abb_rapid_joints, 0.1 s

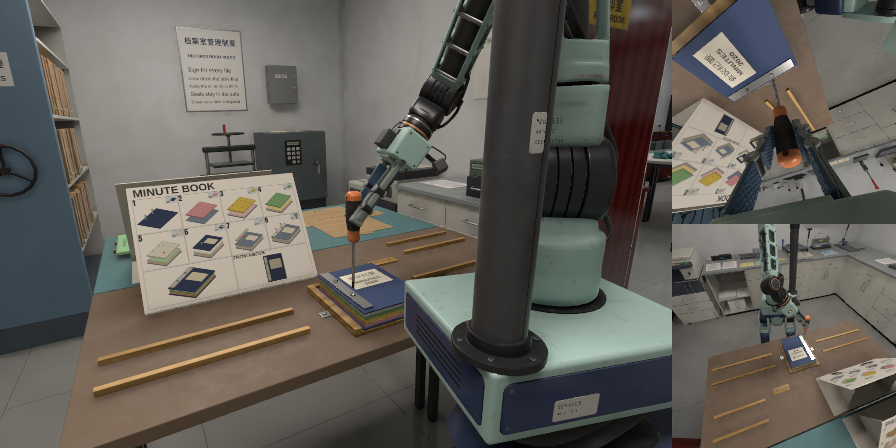R joints 26 3 27 136 47 55 -123, 331 173 230, -3 62 -79, -100 -2 2, 31. Torso joints 404. Base. Camera -381 355 411, 95 -18 -27, -20 -98 -3
MoveAbsJ [26.4,2.5,27.0,135.6,47.3,54.7,-122.5], vmax, fine, tool0;
g_MoveTo 31.4;
Set_torso [404.0];
Set_base [0.0,0.0,0.0];

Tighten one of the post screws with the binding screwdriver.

MoveAbsJ [26.4,2.6,26.9,135.6,47.4,54.7,-122.7], vmax, fine, tool0;
g_MoveTo 0.5;
